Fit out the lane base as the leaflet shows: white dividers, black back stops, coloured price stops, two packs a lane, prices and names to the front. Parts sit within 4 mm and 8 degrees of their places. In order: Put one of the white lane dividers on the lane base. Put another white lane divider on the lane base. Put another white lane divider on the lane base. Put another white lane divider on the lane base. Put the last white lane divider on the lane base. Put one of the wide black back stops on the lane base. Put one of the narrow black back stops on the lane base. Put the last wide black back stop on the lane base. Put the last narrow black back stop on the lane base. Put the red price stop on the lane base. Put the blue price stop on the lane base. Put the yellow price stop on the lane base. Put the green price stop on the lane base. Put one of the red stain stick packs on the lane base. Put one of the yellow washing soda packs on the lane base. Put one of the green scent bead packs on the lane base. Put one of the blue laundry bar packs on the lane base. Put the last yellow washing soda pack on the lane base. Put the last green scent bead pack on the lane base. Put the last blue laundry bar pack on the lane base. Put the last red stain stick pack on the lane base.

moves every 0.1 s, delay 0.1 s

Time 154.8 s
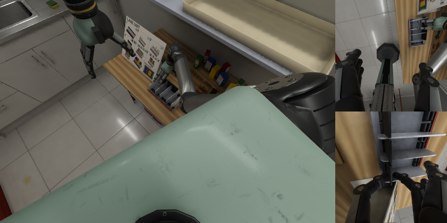C566 R495681397472596500434481427009t500485644i523583643m500512646r477583643e524619308 L452578329500600501585500552126t500576645i523426647m500426647r477426647e414492264 E469566

R507484496t500499501i500513492m500503500r500516489
R520488493499500498500t500499501i500511493r500512491
R533493489499501497500i500509493r500508494
R544496487498502497500t500499500i500507494
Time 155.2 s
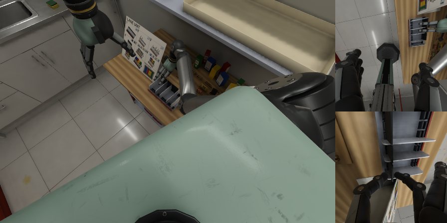C566 R504676395475597499433482428013t500484645i523599632m500515646r477600631e525621305 L452578329500600501585500552126t500576645i523426647m500426647r477426647e415492264 E469566

R551497485498502497500r500502498
R553497484498502496500
R552497484498502496500
R553497484499502496500
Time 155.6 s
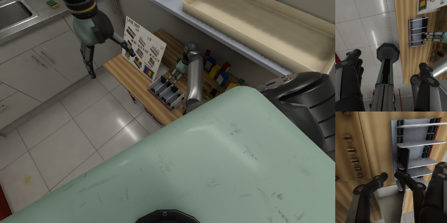C566 R526675388480598497430483431014t500483645i523599633m500515646r477599632e529624301 L452578329500600501585500552126t500576645i523426647m500426647r477426647e414492264 E469566

R553497484499502495500r500502498e518508491
R552497485500502495500
R553498485501502495500
R553499484502502495500r500503498
